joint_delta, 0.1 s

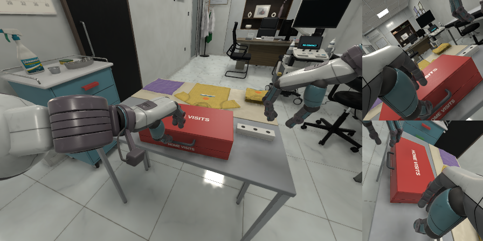R joints 126 87 -68 129 99 -70 7, 566 -330 207, 0 0 -100, 79 62 0, 27, tips 21 34 153, 30 81 154, 6 81 154. L joints 121 52 -82 141 38 -54 63, 607 -21 155, 34 -31 -89, -66 59 -46, 35, tips 22 -30 153, 30 -85 155, 6 -86 155. Torso joints 276. Base. Head -6 36. Camera 266 -9 440, 80 -9 -59, -11 -99 0

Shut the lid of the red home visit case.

done
